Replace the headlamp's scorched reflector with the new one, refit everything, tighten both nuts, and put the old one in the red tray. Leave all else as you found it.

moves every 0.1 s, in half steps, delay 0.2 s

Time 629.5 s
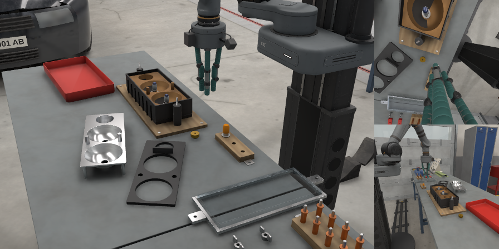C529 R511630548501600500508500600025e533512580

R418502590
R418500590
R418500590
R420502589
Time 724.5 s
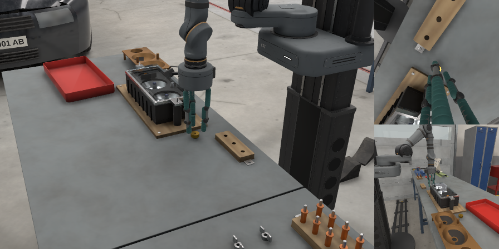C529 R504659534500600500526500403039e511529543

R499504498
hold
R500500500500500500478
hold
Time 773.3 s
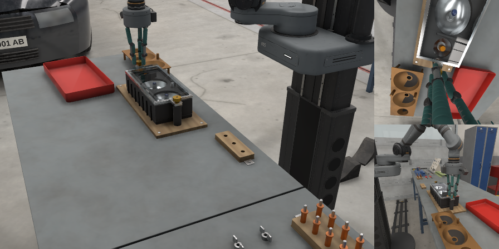C529 R453639630500600500484500401025e494527613

hold
R498502501500500500510
R498502501500500500505
hold
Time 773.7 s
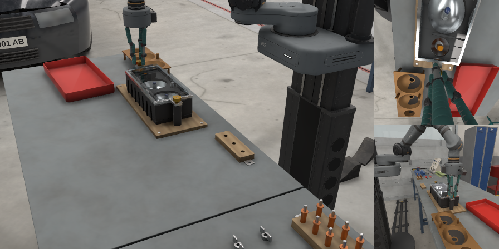C529 R453639630500600500478500402026e494527613

hold
R499498498500496500500
R501492497500484500500
R502484499500466500503
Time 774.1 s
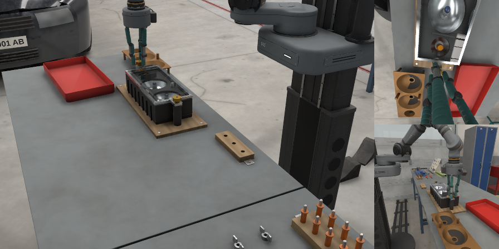C529 R452639631500600500479500402030e494527613

R502488499500432500500
R500496500500404500506
R498500501500390500500
R498500501500388500500
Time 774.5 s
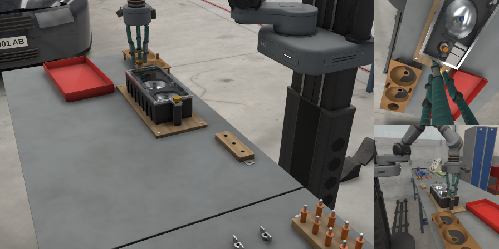C529 R453637630500600500516500401034e495525613

R500500500500388500500
R502500499500388500500
R500500500500388500500
R500500500500388500500
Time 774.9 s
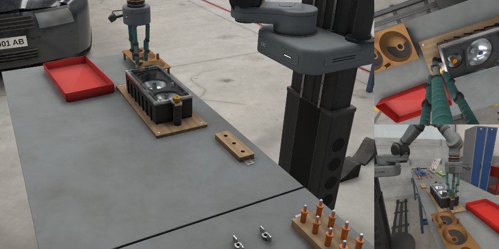C529 R453637630500600500589500455037e495525615

R500500500500388500500
R500500500500388500500
R500500500500388500500
R500500500500388500500
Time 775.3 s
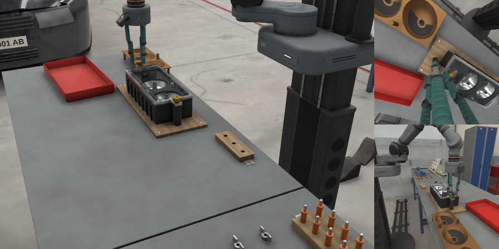C529 R453637630500600500593500537037e496525617

R500500500500390500500
R500500500500388500500e507504514
R500500500500388500500
R501500502500388500500
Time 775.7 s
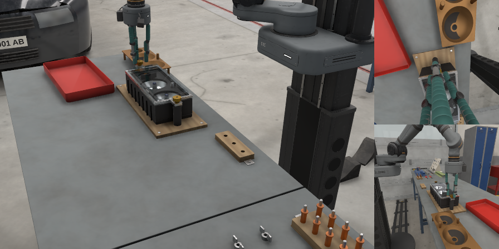C529 R453637630500600500544500590037e496525618

R500500500500388500500
R499500498500388500500
R500500500500388500500
R500500500500388500500
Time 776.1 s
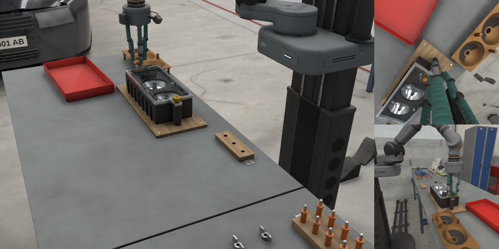C529 R452637630500600500462500592037e497526620

R500500500500388500500
R502502499500388500497
R500504500502388499500
R500506500500394500500
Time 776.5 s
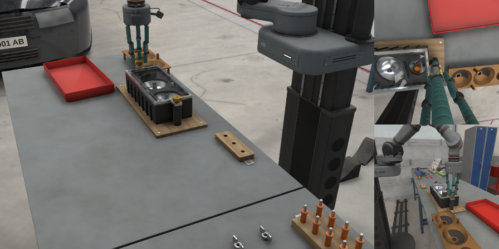C529 R453637630500600500403500523036e498527622

R500508500500420500500
R500510500500450500482
R500506500501476502500
R500502500
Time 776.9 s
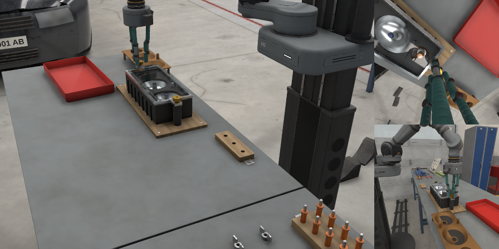C529 R453639630500600500407500463031e498528622

R500500500500500500500
hold
hold
hold
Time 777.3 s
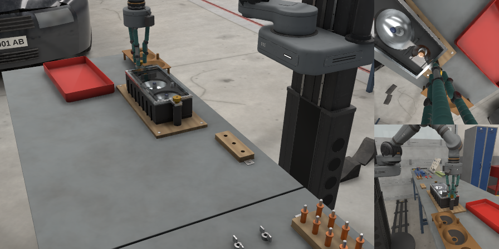C529 R453639630500600500408500460026e498528622

hold
R500500500500508500500
R500500500500550500500
R500500500500594500500
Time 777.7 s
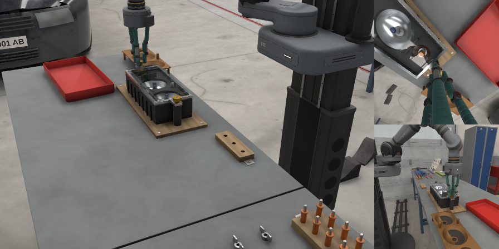C529 R453639630500600500407500462025e498528622

R500500500499614498500
R500500500497618499500
R500500500498618501500
R500500500498618501500
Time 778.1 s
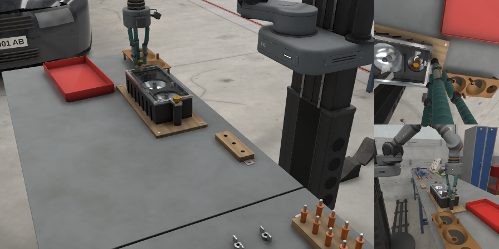C529 R452639630500600500408500539025e497527621

R500500500498618501500e501500502
R502500499498618501500
R502500499498618501500
R502500499498620501500
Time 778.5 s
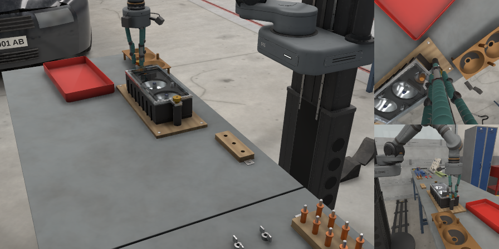C529 R452639630500600500471500596025e497527620

R502500499498620501500
R502500499498618501500
R502500499498618501500
R502500499498618501500
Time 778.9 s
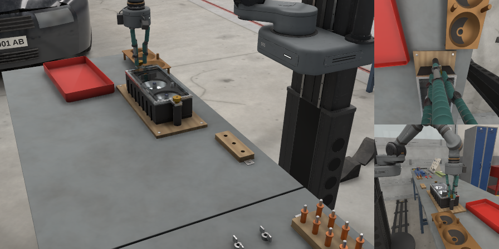C529 R452639630500600501557499582025e495526619

R502500499498618501500
R500500500498618501500
R500500500498618501500
R500500500498618501500
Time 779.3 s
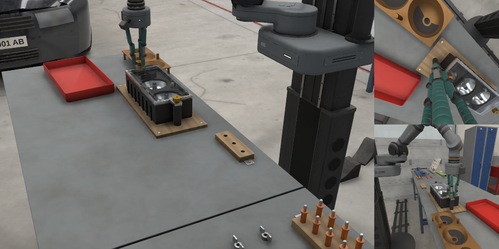C529 R453639630500600500598500519025e495526617

R500500500498620501500
R500500500498620501500
R500500500499618503500e501498497
R500500500499618503500
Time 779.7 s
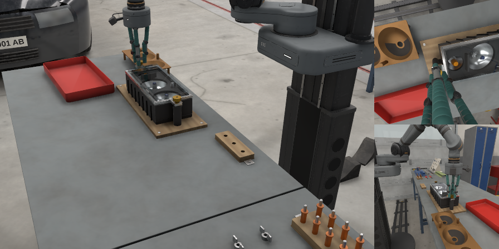C529 R453639630501600500569500428025e494526615

R498500501498618501500
R498500501500610500500
R498500501500568500500
R498500501500524500500
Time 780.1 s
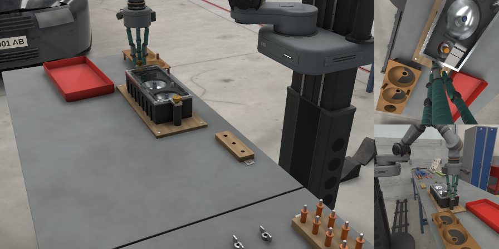C529 R453639630500600500490500401025e494527613

R498500501500504500500
hold
R498500501500500500510
R498500501500500500505
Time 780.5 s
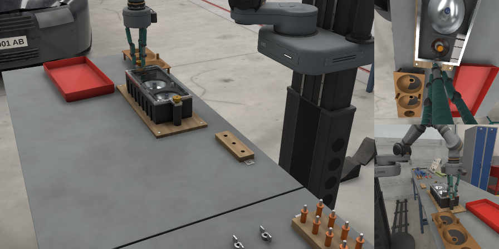C529 R453639630500600500478500402025e494527613

hold
hold
R502498499500496500500
R502492499500484500500
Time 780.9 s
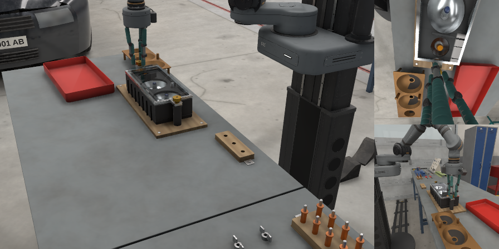C529 R452639630500600500478500402030e494527613

R500486500500464500504
R500488500500432500500
R502496499500404500506
R501500497500390500500
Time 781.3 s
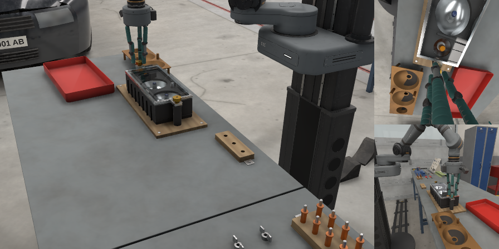C529 R453637630500600500507500400034e495525613

R500500500500388500500
R500500500500388500500
R500500500500388500500
R500500500500388500500
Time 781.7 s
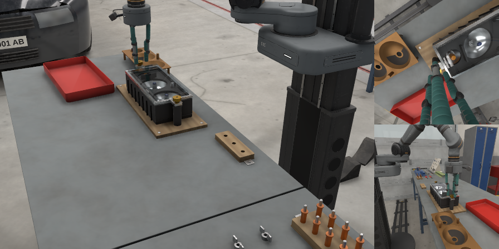C529 R453637630500600500578500438037e495525615

R500500500500388500500
R500500500500388500500
R500500500500388500500e506502515
R500500500500388500500
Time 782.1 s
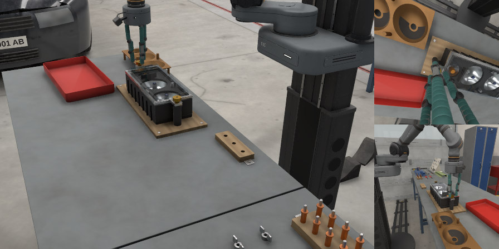C529 R453637630500600500600500507037e495525616

R501500502500388500500
R500500500500388500500
R499500498500388500500
R500500500500390500500
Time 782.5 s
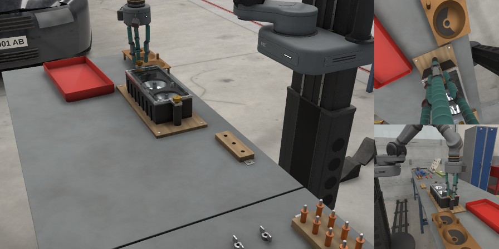C529 R453637630500600500553500585037e496525619

R500500500500388500500
R500500500500388500500
R500500500500388500500
R500500500500388500500
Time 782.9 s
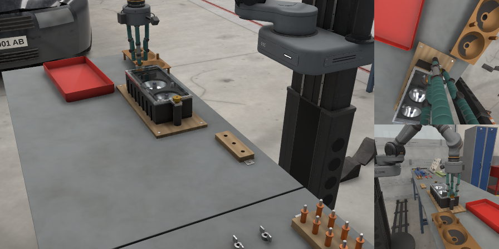C529 R453637630500600500472500596037e497526620

R500500500500388500500
R500500500500388500500
R500502500500388500497
R500504500500388500500
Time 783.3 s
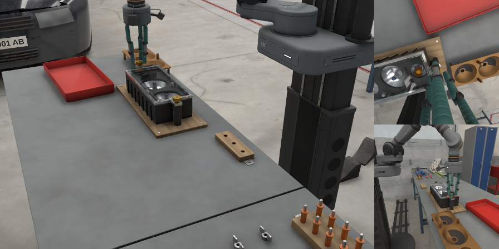C529 R453637630500600500415500552037e498526621

R500508500500394500500
R500510500501420502500
R500510500501450502480
R500506500500476500500
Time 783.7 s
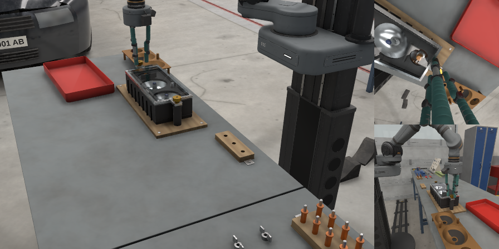C529 R453638630500600500404500470037e498528622

hold
hold
hold
hold
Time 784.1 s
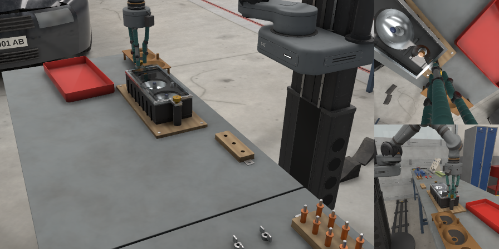C529 R452639630500600500408500460026e498528622

hold
hold
R502500499500508500500
R502500499500550500500
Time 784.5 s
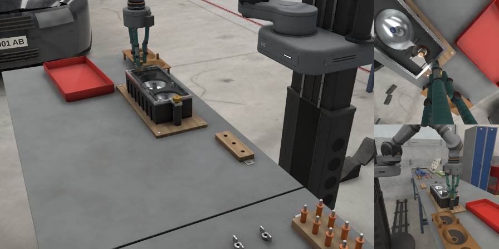C529 R452639630500600500408500461025e498528622

R502500499500594500500
R502500499499614498500e499500498
R502500499499618498500
R502500499498620501500
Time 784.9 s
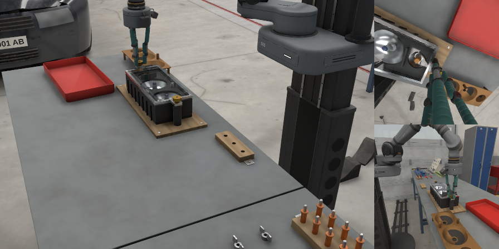C529 R452639630500600500401500517025e498528622

R502500499498620501500
R501500497497620499500
R501500497497620499500
R501500497498618501500
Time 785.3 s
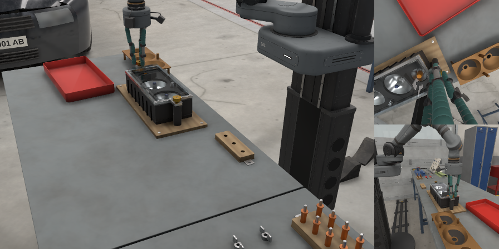C529 R452639630500600501442499581025e497527621

R501500497498618501500
R501500497498620501500
R501500497498620501500
R501500497498618501500
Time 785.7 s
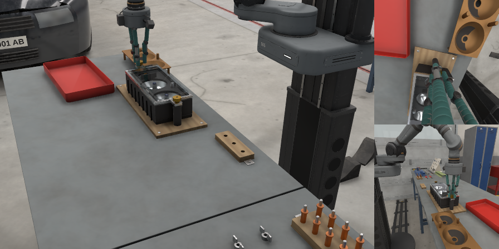C529 R453639631500600501537499593025e495526619

R501500497498620501500e501498502
R499500498498620501500
R499500498499620503500
R499500498499618503500
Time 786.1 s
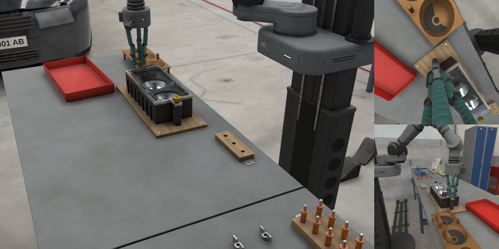C529 R453639630501600500595499530025e495526618

R499500498498618501500
R499500498498618501500
R499500498498618501500
R499500498498618501500
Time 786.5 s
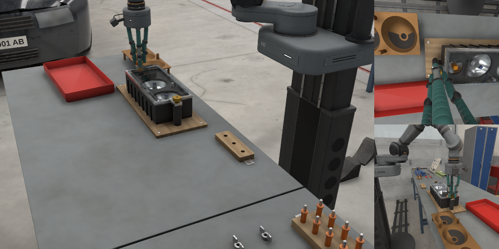C529 R453639630500600500589500454025e494526617

R500500500498618501500
R500500500498620501500
R500500500498610501500
R500500500500568500500
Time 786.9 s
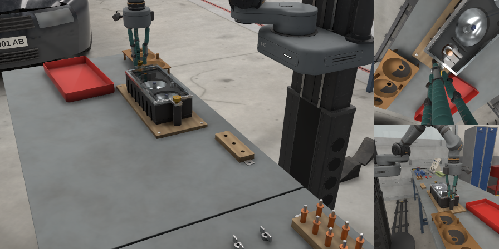C529 R453639630500600500521500402025e494526614

R500500500500524500500
hold
hold
R500500500500500500510
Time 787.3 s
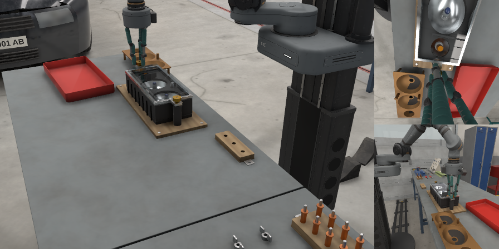C529 R453639630500600500479500402025e494527613

R500500500500500500505
hold
hold
R500496500500492500500
R500486500500478500500
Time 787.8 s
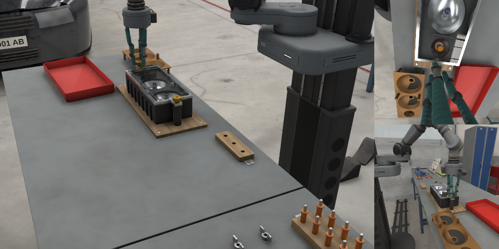C529 R453639630500600500479500402030e494527613

R500484500500450500503
R500492500500416500500
R500500500500394500506
R498500501500388500500
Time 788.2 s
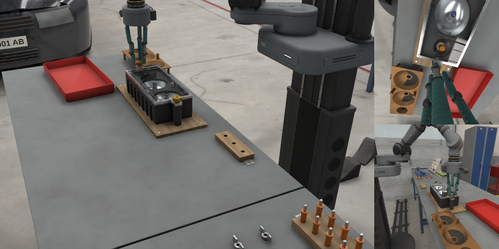C529 R453637630500600500498500400031e495525613

R500500500500388500500
R500500500500388500500e504498516
R500500500500388500500
R501500502500388500500
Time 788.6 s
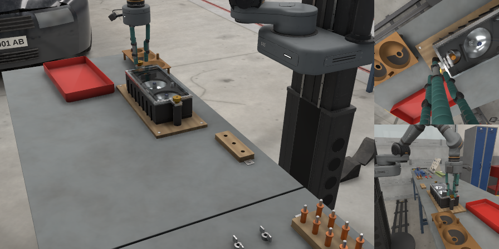C529 R453637630500600500578500438037e495525615

R500500500500390500500
R499500498500388500500
R499500498500388500500
R500500500500388500500
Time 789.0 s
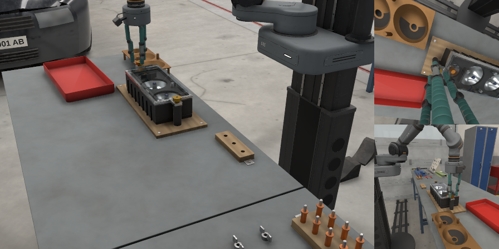C529 R452637630500600501599500517037e496525617

R501500502500388500500
R500500500500388500500
R500500500500388500500
R500500500500388500500
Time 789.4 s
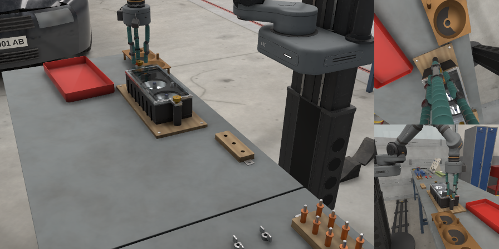C529 R453637630500600500553500585037e496525619

R500500500500388500500
R500500500500388500500
R500500500500388500500
R500500500502390499500
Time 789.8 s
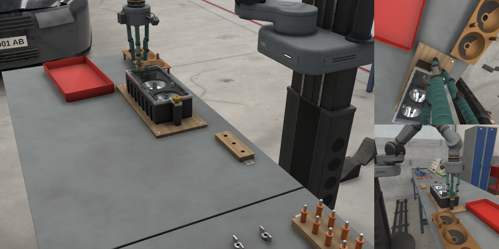C529 R452637630500600500482500598037e497525620

R500500500502388499500
R500500500500388500500
R500502500500388500497
R500506500500388500500e506512511
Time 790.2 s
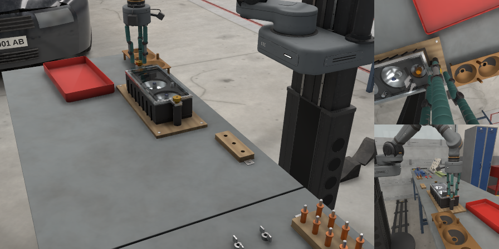C529 R452637630500600500410500543037e498526621

R500510500500404500500
R501512502500436500500
R499510498500466500482
R499504498500486500500
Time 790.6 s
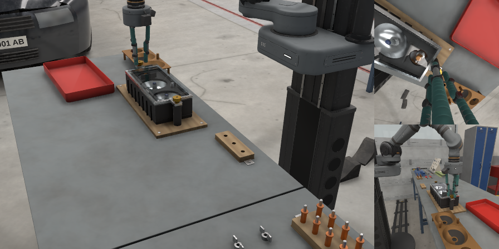C529 R453638630500600500405500470034e498529623

hold
hold
hold
hold
